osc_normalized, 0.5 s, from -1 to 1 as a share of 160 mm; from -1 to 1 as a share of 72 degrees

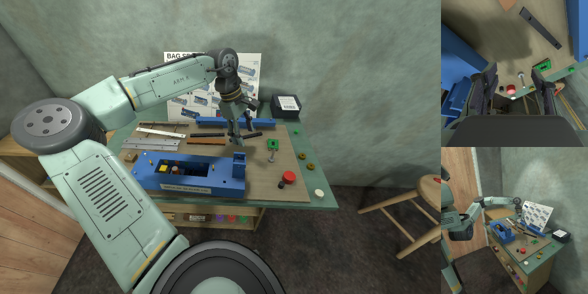R 676 -102 117, -9 -33 -94, 76 -63 15, 65. Base. Camera 236 -3 520, 69 -2 -73, -4 -100 0

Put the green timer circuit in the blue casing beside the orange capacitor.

[0.252, -0.597, -0.227, -0.074, 0.163, 0.287, -0.07, 0.000, 0.000, 0.000]
